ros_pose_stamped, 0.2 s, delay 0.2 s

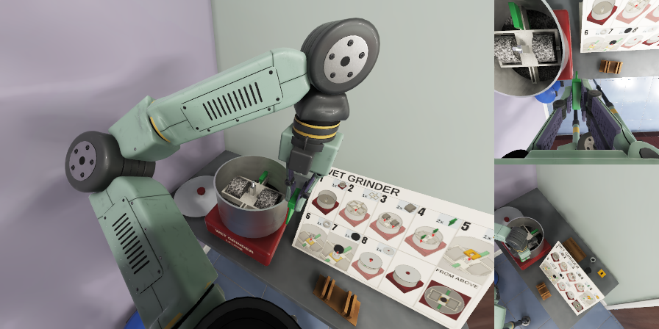R 473 -101 313, 0 -1 -100, -55 -84 1, 13. Base. Camera 242 1 580, 78 0 -62, 1 -100 0
pose: {position: {x: 0.4731, y: -0.1005, z: 0.3131}, orientation: {x: 0.959, y: -0.284, z: 0.000, w: 0.003}}
gripper: {position: 0.0126}
base: {forward: 0.0000, left: 0.0000, turn_left: 0.000}

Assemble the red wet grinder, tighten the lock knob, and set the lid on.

pose: {position: {x: 0.5253, y: -0.0176, z: 0.3146}, orientation: {x: 0.963, y: -0.269, z: 0.002, w: 0.000}}
gripper: {position: 0.0000}
